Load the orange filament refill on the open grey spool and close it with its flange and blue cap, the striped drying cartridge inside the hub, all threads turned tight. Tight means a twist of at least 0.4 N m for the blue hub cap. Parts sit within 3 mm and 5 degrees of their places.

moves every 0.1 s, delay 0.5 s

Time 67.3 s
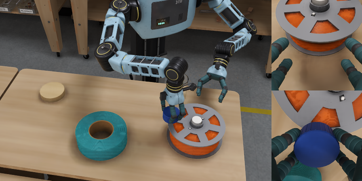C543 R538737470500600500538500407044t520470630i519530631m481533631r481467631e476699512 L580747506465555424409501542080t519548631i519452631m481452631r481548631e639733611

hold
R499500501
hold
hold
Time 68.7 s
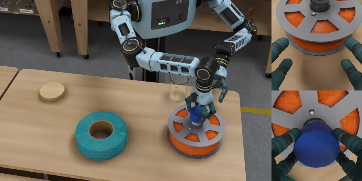C543 R562737471500600500554500416044t520470630i519530631m481533631r481467631e499695514 L580747506465554424409500542080t519548631i519452631m481452631r481548631e639733611

R498504503i501453475m501450474r501548476 L496502495
R499507503i501453475m501450474r501548476 L492504490500501500500
R499511503i501453475m501451474r501548476 L489506486
R499513502t499531489i501453475m501451474r502548476 L487508483
R499514502i501453475m501450474r502548476 L487509482500500501500
R499514501i502453475m502450474r502548476 L488508484
R499513501i502453475m502450474r502548476 L490509487
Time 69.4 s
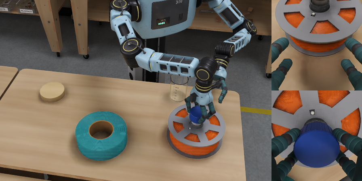C543 R562738471500600500554500416044t519470630i519530631m481533631r481467631e499695514 L579748505465555424409500542080t519548631i519452631m481452631r481548631e638734611

R499510501500512500500i502453475m502451474r502548476 L492509492
R499505501500533500500i502453475m502451474r502548476 L496509496
R498502501500552500500i502453474m502451474r502548476 L498507499
R498502501500563499500i502453474m502451474r502548476 L499507500
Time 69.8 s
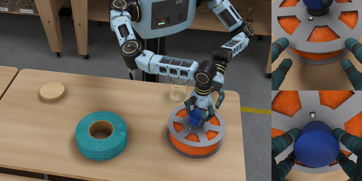C543 R562743471500600500554500416044t520470630i519530631m481533631r481467631e498697514 L575751499464554424410500543080t519548631i519452631m481452631r481548631e635735606

R498502501501567499500i502453474m502451474r502548476 L499505500
R498502501501568499500i502453474m502451474r502548476e503508502
R497502502501568500500i502453474m502451474r502548476
R497502502500568500500i502453474m502451474r502548476
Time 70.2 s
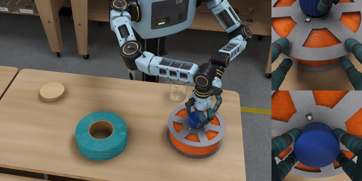C543 R562745471500600500536500407044t519470630i519530631m481533631r481467631e498699514 L573754496463554424410499543080t519548631i519452631m481452631r481548631e631736603

R497502502500569500500i502453475m502451475r502548476
R497502503500569499500i502453475m502451475r502548476
R498502503501569499500i502453474m502451474r502548476
R498502503501568499500i502453474m502451474r502548476 Li500499501
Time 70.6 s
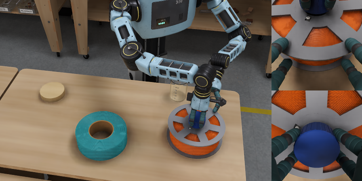C543 R562745471500600500461500408044t519470630i519530631m481533631r481467631e498700514 L573755496464554424410500543081t519548631i519452631m481452631r481548631e631737603

R498502504501568500500i502453474m502451474r502548476 Lt499500500
R499502504500568500500i502453475m502451475r502548476e504509503
R499502504500568500500i502453475m502451475r502548476
R499502504500568500500i502453475m502451475r502548476
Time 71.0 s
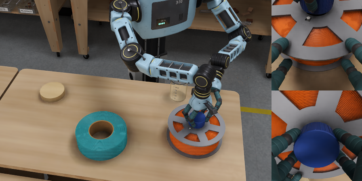C543 R561746471500600500404500473044t520470630i519530631m481532631r481467631e499702514 L573755496464554424410500543081t519549631i519452631m481452631r481548631e631737603

R500502504500568500500i502453475m502451474r502548476
R500501504500568500500i502453475m502451474r502548476
R501501504500568500500i502453475m502451475r502548476
R501501504500568499500i502453475m502451475r502548476 Li500501500
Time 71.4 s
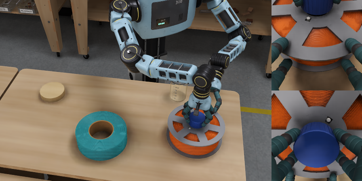C543 R561746471500600500409500540044t520470630i519530631m481532631r481467631e499703515 L573755496464554424410500543081t519548631i519451631m481452631r481548631e631737603

R501501504500568499500i502453475m502451475r502548476e507510504
R502501503500568500500i502453475m502451474r502548476
R502501503501568500500i502453475m502451474r502548476
R502501503501568500500i502453475m502451475r502548476e505501502
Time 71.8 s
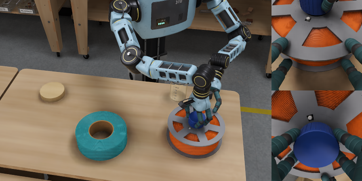C543 R561746471500600500464500593044t520470630i519530631m481532631r481467631e500706516 L573755496464554424410500543081t518548631i519451632m481452631r481548631e631737603

R502501502500568500500i502453475m502451475r502548476 Li500501499
R502501502500568500500i502453475m502451475r502548476
R502501501500568500500i502453475m502451475r503548476
R502501501501568499500i502453475m502451475r503548476 Li500502500
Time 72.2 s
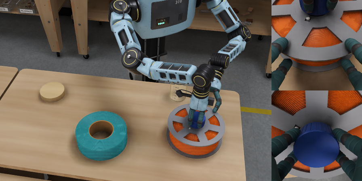C543 R561746471500600500541500591044t520470630i519530631m481532631r481467631e501708517 L573755496464554424410500543081t518548631i519451631m481452631r481548631e631737603

R501501501501557499500i503453475m502451475r503548476
R501501501500536500500i503453475m503451475r503548476
R501501501500516500500i503453475m503451475r503548476 Li500502501
Ri503453475m503451475r503548476
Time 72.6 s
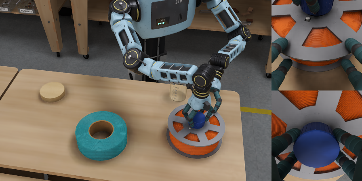C543 R561746472500600500594500535044t520470630i519530631m481532631r481467631e502709517 L573755496464554424410500543081t518548631i519451631m481452631r481548631e631737603

Ri503453475m503451475r503548476 Lt500501501
Ri503453475m503451475r503548476
Rt499524493i502462484m502461484r502539485
Rt499508498i501486497m501486497r501514497
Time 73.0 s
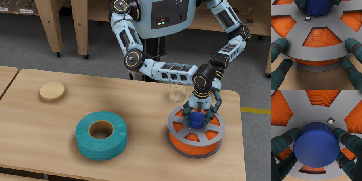C543 R561746472500600500597500477044t520470630i519530631m481532631r481467631e503711518 L573755496463554424410500543081t518548631i519451630m481452631r481548631e631737603

Rt500499500i500501500m500501500r500499500 Li500503500m500501500r500499500
Rt500497500i500503500m500503500r500497500 Lt500496500i500509501m500508501r500491501
Rt500496500i500505500m500505500r500496500 Lt500491500i500516500m500516500r500484500
Rt500493500i500509500m500507500r500494500 Lt500488500i500521500m500519500r500481500
Rt499493501r500494500 Li500513500m500511500r500490500
Rt499495501i500505500m500503500r500497500 Lt499497500i500504500m500500499r500501500
R499499501500497500500t499499500r500501500 Lt499502499i500496500m500493500r500507500
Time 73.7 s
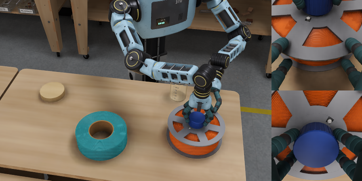C543 R561746472500600500597500475047t519468630i519531631m481534631r481464631e504711518 L573755496464554424410500543081t519549632i519452631m481452631r481548631e631737603

R499499501500478500500t500501500m500499500 Lt499505499i500494500m500490500r500509500
R499499501500456500500 Li500493500m500491500r500508500
R499499501500439500500 Lt500505500i500492500m500493500r500507500
R499499501500432500500 Lt500504500i500492500m500495500r500506500
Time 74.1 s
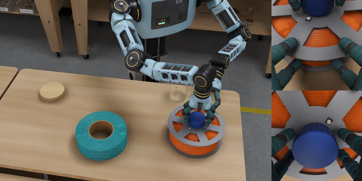C543 R562746472500600500597500475062t519461631i519539631m481540631r481459631e504711518 L573755495464554424410500543058t519539632i519465631m481469632r481531631e631737603

R499500501500430500500 Lm500496500
R499499500499430500500 Lt500503500i500493500m500497500r500503500
R499499500499430500500 Li500493500r500502500
R500499501500430500500 Lm500498500r500502500
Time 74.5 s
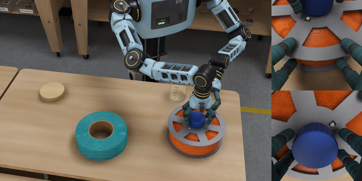C543 R562746472500600500599500514063t519461631i519539631m481540631r481460631e503709518 L573755496464554424410500543065t519543631i519462631m481458631r481541632e631737603

R500500501500430500500e500496499 Li500493500
R500500501500430500500
R500500501500430500500
R500499501499430500500
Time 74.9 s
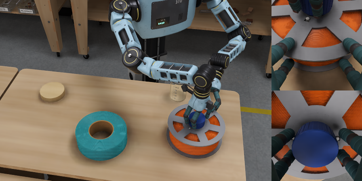C543 R561746472500600500565500576062t519461631i519539631m481539631r481460631e501708517 L573755496463554424410500543069t519546631i519460631m481455632r481545632e631737603

R500499501499430500500
R499499501499430500500
R499500501500430500500 Lt500501500
R499499501500431500500
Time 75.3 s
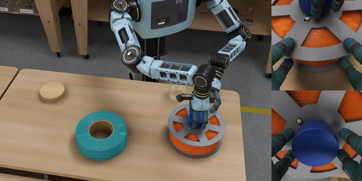C543 R561746472500600500489500599062t519461631i519539631m481539631r481460631e500706516 L573755496463554424410500543070t519546631i519460631m481454632r481546632e631737603

R500499501500431500500
R500499501499430500500
R500499501499430500500
R500500501500430500500e501498500
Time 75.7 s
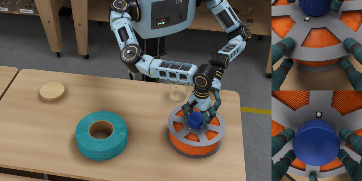C543 R561746472500600500420500560062t519461631i519539631m481539631r481460631e499704515 L572755496463554424410500543071t519546631i519460631m481454632r481546632e631737603

R500500501500430500500
R500500501500430500500
R500499501500430500500
R499499501500430500500
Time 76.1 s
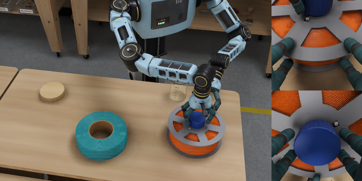C543 R561746472500600500401500483062t519461631i519539631m481539631r481460631e498702514 L573755496463554424410500543071t519547631i519459631m481454632r481546632e631737603

R499499501499430500500
R499500501500433500500t500505500i500495500m500495500r500505500
R500500501500444500500
R500499501500460500500t500505500i500495500m500495500r500505500
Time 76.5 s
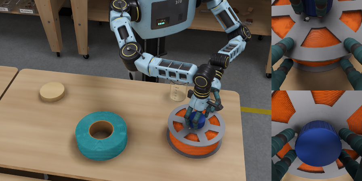C543 R561746472500600500454500411062t519461631i519539631m481539631r481460631e498700514 L572755496463554424410500543071t519547631i519459631m481454632r481546632e631737603

Rt500505500i500499500m500500501r500505500
R500499501500498500500t500505500r500505500
R501500502500523500500t500505500m500501500r500505500
R501500502500545500500t500499500r500505500
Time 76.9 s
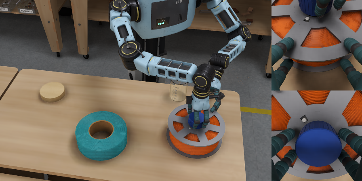C543 R561746472500600500522500402059t519463631i519538631m481538631r481462631e497699514 L572755496463554424410500543071t519547631i519459631m481454632r481546632e631737603

R500500501500560500500t500512498i500480497m500480497r500518497
R500500501500566500500t500524492i500461487m500460487r500535487e503507502
R500500501500568500500t500534486i500449476m500449476r500548474
R500500501500568500500
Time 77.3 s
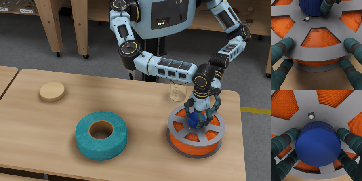C543 R561746472500600500539500408052t519468631i519537631m481537631r481467631e497698513 L572755496463554424410500543072t519547631i519459631m481454632r481546632e631737603

R499500501500568500500m500451477
R499500501500568500500t499531487
R499500501500568499500
R498500502500567499500
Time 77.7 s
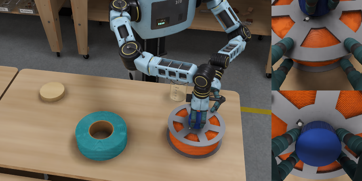C543 R561746472500600500478500403047t519471630i519534631m481534631r481470631e497699514 L573755495463554424410500544072t519547631i519459631m481454632r481546632e631737603

R498500502500567499500
R498500502501567499500
R499500502501568499500
R499500502500568500500e504508504
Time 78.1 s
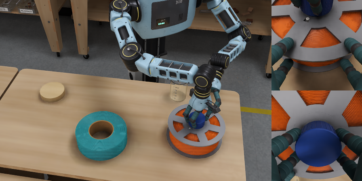C543 R561746471500600500410500456046t520471630i519534631m481534631r481471631e498701514 L573755495463554424410500544072t519547631i519459631m481454632r481546632e631737603

R499500503500568500500
R499500503500567500500
R500500503500567499500
R500500503500567499500
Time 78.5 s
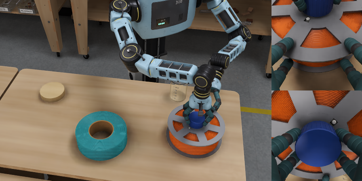C543 R561746471500600500406500533046t520471630i519534631m481534631r481470631e498702514 L573755495463554424410500544072t519547631i519459631m481454632r481546632e631737603

R501500503500568499500
R501500502500568500500
R501500502500568500500
R502500503500567500500
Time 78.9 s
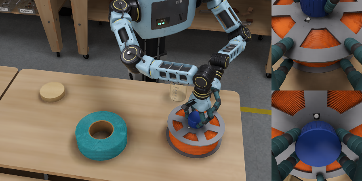C543 R561746471500600500448500586046t520471630i519534631m481534631r481470631e499704515 L573755495463554424410500543073t519547631i519459631m481454632r481546632e631737603

R502501502500567500500e507507504
R502501502500567500500
R502501502500568500500
R502501502500568500500
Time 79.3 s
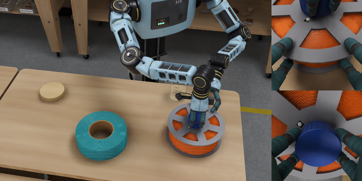C543 R561747471500600500525500597046t520471630i519534631m481534631r481470631e500706516 L572755495464554424410500543073t519547631i519458631m481454632r481546632e631737603

R502501501500567500500
R502501501500564500500
R502501501500545500500
R502500501500525500500
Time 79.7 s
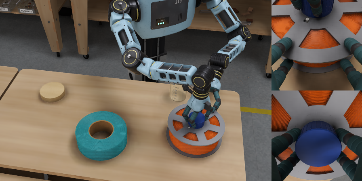C543 R560747472500600500586500551046t520471630i519534631m481534631r481470631e501708517 L572755496464554424410500543074t519547631i519457631m481454632r481546632e631737603

hold
hold
hold
hold
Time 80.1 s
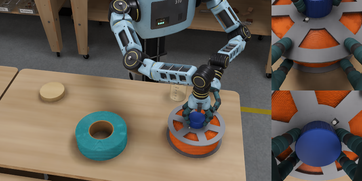C543 R561747472500600500596500471046t520471630i519534631m481534631r481470631e503711518 L572755496464554424410500543075t519547631i519456631m481454632r481546632e631737603

Rt499516496i501472493m501473493r501527492
Rt500499500i500499500m500499500r500499500
Rt500498500i500502500m500502500r500498500
Rt500496500i500504500m500504500r500496500
Rt500492500i500507500m500507500r500492500
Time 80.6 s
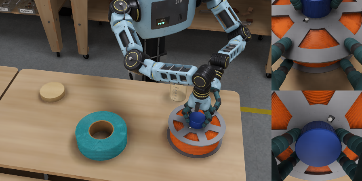C543 R561747472500600500593500464046t520471630i519534631m481534631r481470631e503711518 L573755496464554424410500543075t519547631i519456631m481454632r481546632e631737603

Rt499491501i500507500m500507500r500492500
Rt499493501i500504500m500504500r500494500
Rt499498501i500499500m500499500r500498500
R499500501500488500500
R499500501500467500500e501499500
